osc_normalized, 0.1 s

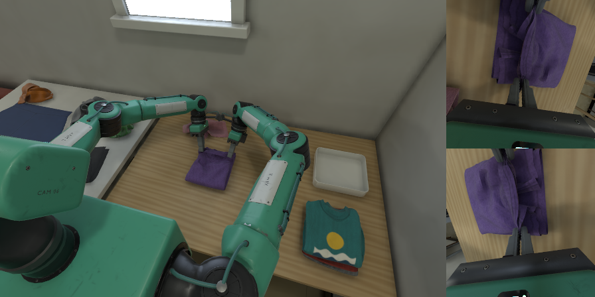R 654 -96 47, -46 17 -87, 88 0 -47, 4. L 653 40 49, -47 -17 -87, -88 0 48, 6. Base. Camera 35 -288 871, 60 22 -77, 28 -96 -5

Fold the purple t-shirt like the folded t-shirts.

[0.004, -0.003, 0.001, 0.000, 0.000, 0.000, 1.00, 0.010, 0.003, 0.000, 0.000, 0.000, 0.000, 0.87, 0.000, 0.000, 0.000]
